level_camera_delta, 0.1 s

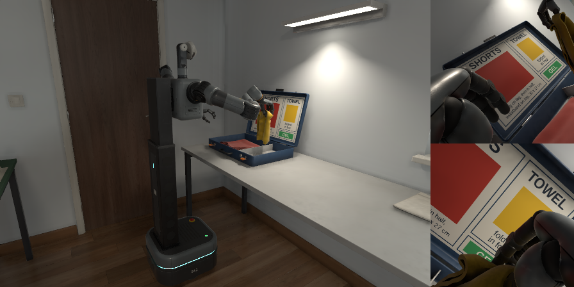R 369 257 1776, 19 97 13, 81 -23 54, 8, tips 11 33 123, 24 57 125, 6 59 126, -13 55 122. L -33 346 2095, 64 76 -8, -76 65 9, 40, tips 16 -18 124, 26 -75 125, 6 -75 125, -15 -76 121. Base. Camera 561, 0 26 97, 100 0 0

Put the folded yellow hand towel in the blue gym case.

R525503497500502499492t509534486i498482492m500487493r500494497 L500500500t500499500i500500500m500500500r500501500 B500500500
